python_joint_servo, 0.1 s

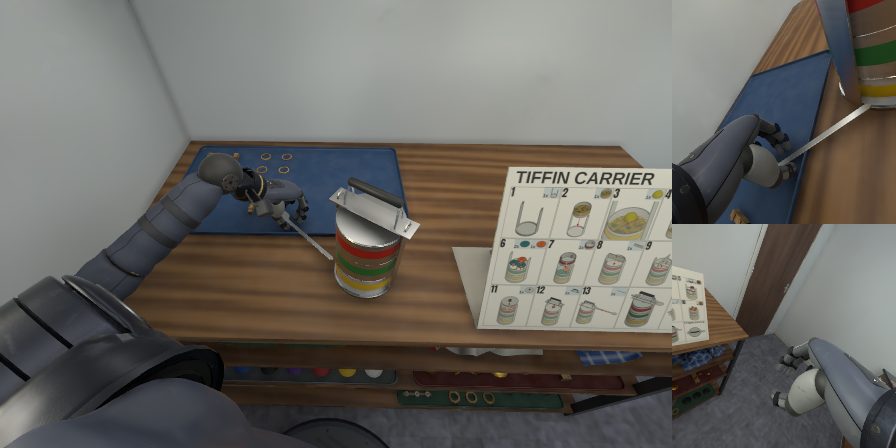R joints -43 48 113 129 86 -101 21, 208 -550 323, 35 -1 -94, 80 -52 30, 26, tips 15 26 124, 24 67 125, 6 67 125, -10 40 66, -21 39 59. L joints -3 50 9 117 58 -71 -2, 466 359 28, 3 -4 -100, -95 32 -4, 18, tips 15 -30 124, 24 -63 125, 6 -64 125, -10 -40 66, -21 -39 60. Torso joints 623. Head 30 49. Camera 118 39 542, 57 33 -75, 50 -87 0
right.servo_j([-0.746, 0.845, 1.980, 2.247, 1.498, -1.767, 0.372])
right.gripper.move(0.026)
right.move_thumb(0.015, 0.026, 0.124)
right.move_index(0.024, 0.067, 0.125)
right.move_middle(0.006, 0.067, 0.125)
right.move_ring(-0.010, 0.040, 0.066)
right.move_little(-0.021, 0.039, 0.059)
left.servo_j([-0.054, 0.869, 0.154, 2.037, 1.005, -1.241, -0.038])
left.gripper.move(0.018)
left.move_thumb(0.015, -0.030, 0.124)
left.move_index(0.024, -0.063, 0.125)
left.move_middle(0.006, -0.064, 0.125)
left.move_ring(-0.010, -0.040, 0.066)
left.move_little(-0.021, -0.039, 0.060)
torso.move(0.623)
head.move(0.521, 0.848)

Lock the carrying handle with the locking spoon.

right.move_thumb(0.015, 0.025, 0.124)
right.move_index(0.024, 0.066, 0.125)
right.move_middle(0.006, 0.067, 0.126)
left.servo_j([-0.062, 0.861, 0.147, 2.028, 0.995, -1.226, -0.047])
left.move_index(0.024, -0.064, 0.125)
left.move_ring(-0.010, -0.040, 0.065)
